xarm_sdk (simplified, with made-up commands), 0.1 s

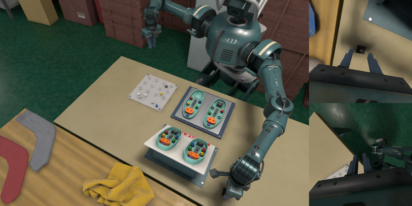R 320 -338 117, -1 0 -100, -100 -2 1, 15. L 570 516 52, 1 -1 -100, -85 -53 0, 44. Base. Camera 948 561 897, -37 -52 -77, -81 59 -1
right.set_servo_cartesian([320.4, -338.0, 117.2, 179.6, 0.2, -88.8])
right.set_gripper_position(116)
left.set_servo_cartesian([570.0, 515.7, 51.6, 180.0, -0.6, -58.0])
left.set_gripper_position(342)
base.move(0.0, 0.0, 0.0)

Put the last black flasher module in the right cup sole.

right.set_servo_cartesian([320.5, -337.9, 117.2, 179.6, 0.2, -88.8])
left.set_servo_cartesian([568.5, 516.1, 31.2, 180.0, -0.6, -58.0])
